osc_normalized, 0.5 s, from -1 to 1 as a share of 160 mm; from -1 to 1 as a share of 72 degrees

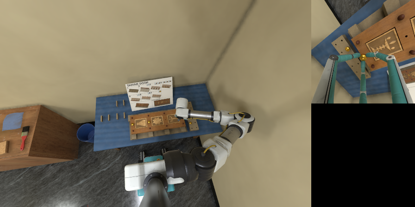R 401 -302 117, 0 -19 -98, 86 50 -9, 21, tips 0 -17 199, 15 9 199, -14 8 200. Base. Camera 35 -19 1232, 43 -5 -90, -13 -99 -1

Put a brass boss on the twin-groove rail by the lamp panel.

[0.053, 0.688, 0.009, 0.000, 0.000, 0.000, 0.93, 0.000, 0.000, 0.000, 0.000, 0.000, 0.000, 0.000, 0.000, 0.000, 0.000, 0.000, 0.000]
